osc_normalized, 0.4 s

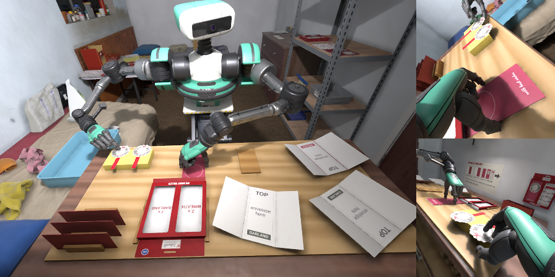R 387 -387 46, 17 62 -76, 76 41 50, 19, tips 15 23 124, 15 71 126, 6 43 74, -10 41 66, -21 39 60. L 491 -60 22, 0 -1 -100, 0 100 -1, 58, tips 15 4 124, 15 -94 126, 6 -44 75, -10 -40 66, -21 -39 60. Base. Camera 1009 18 542, -80 -2 -60, 1 100 -5

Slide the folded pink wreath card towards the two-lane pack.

[0.000, 0.000, 0.000, 0.000, 0.000, 0.000, 0.60, 0.000, 0.000, 0.000, 0.000, 0.000, 0.000, 0.000, 0.000, 0.000, 0.000, 0.000, 0.000, 0.000, 0.000, 0.000, 0.000, -0.003, -0.001, 0.000, 0.000, 0.000, 0.14, 0.005, -0.032, 0.007, 0.000, 0.002, -0.006, 0.000, 0.000, 0.000, 0.000, 0.000, 0.000, 0.000, 0.000, 0.000, 0.000, 0.000, 0.000]
